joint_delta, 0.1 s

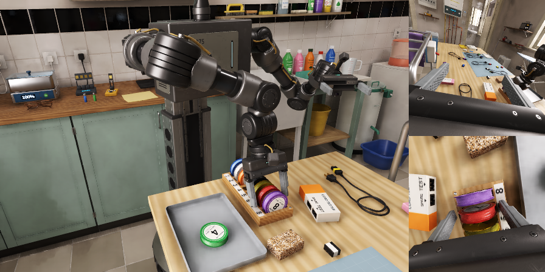R joints 94 14 -116 100 -63 -15 7, 549 -111 45, 26 1 -96, -21 -98 -7, 88. L joints 5 39 15 137 -50 -17 -108, 504 266 271, 81 -58 -7, -58 -81 2, 110. Torso joints 722. Base. Camera 984 -585 509, -78 48 -40, 54 84 -3

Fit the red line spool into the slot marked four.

R499502500500504499498475 L501500499499500500500500 B500500500
